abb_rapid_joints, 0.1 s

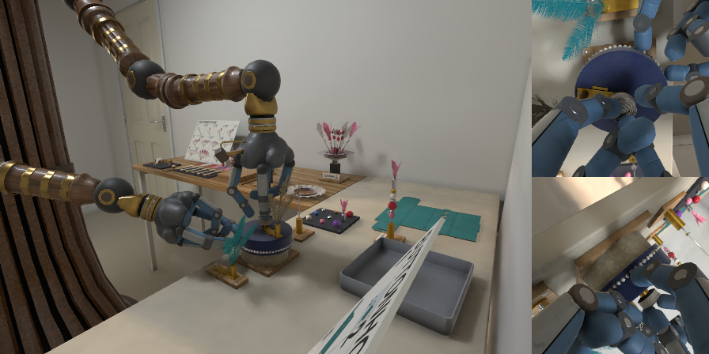R joints 8 12 -44 68 -5 -9 13, 759 114 61, 79 48 -38, 32 19 93, 0, tips 0 16 153, 28 1 181, 0 -24 112, -27 0 179. L joints -7 43 0 49 0 -91 35, 827 153 122, 0 0 -100, -88 -47 -1, 0, tips 0 35 179, 12 1 179, 0 24 133, -13 -2 179. Torso joints 538. Base. Camera 1144 -373 356, -50 83 -25, 86 51 -3
T_ROB_R: MoveAbsJ [8.2,11.5,-43.9,68.3,-4.6,-9.1,13.5], vmax, fine, tool0;
T_ROB_R: g_MoveTo 0.0;
T_ROB_R: Set_thumb [0.0,15.9,153.3];
T_ROB_R: Set_index [27.9,1.0,180.8];
T_ROB_R: Set_middle [0.0,-23.9,112.1];
T_ROB_R: Set_ring [-26.7,-0.2,179.5];
T_ROB_L: MoveAbsJ [-6.8,42.9,0.0,48.7,-0.2,-91.2,34.7], vmax, fine, tool0;
T_ROB_L: g_MoveTo 0.0;
T_ROB_L: Set_thumb [0.0,34.7,178.6];
T_ROB_L: Set_index [12.1,0.6,178.9];
T_ROB_L: Set_middle [0.0,24.0,132.9];
T_ROB_L: Set_ring [-12.8,-1.6,178.8];
Set_torso [538.0];
Set_base [0.0,0.0,0.0];

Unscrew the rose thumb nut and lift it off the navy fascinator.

T_ROB_R: MoveAbsJ [6.9,12.6,-43.0,67.1,-5.0,-8.7,14.4], vmax, fine, tool0;
T_ROB_R: Set_thumb [0.0,18.9,150.7];
T_ROB_R: Set_index [24.5,2.6,180.0];
T_ROB_R: Set_middle [0.0,-25.5,113.5];
T_ROB_R: Set_ring [-25.5,2.7,180.3];
T_ROB_L: MoveAbsJ [-7.4,42.8,1.5,49.2,-1.0,-91.8,41.8], vmax, fine, tool0;
T_ROB_L: Set_thumb [0.0,35.0,178.4];
T_ROB_L: Set_index [13.1,4.0,178.9];
T_ROB_L: Set_middle [0.0,24.1,132.9];
T_ROB_L: Set_ring [-10.8,-1.2,179.8];
